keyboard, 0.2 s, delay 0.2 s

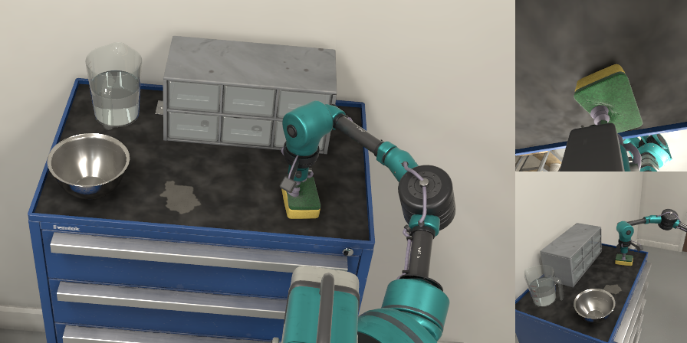R 159 1190 1271, -1 100 0, 100 1 -6, 40. Camera 1212, 5 66 75, 100 -7 0

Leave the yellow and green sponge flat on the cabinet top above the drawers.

> d10 f1
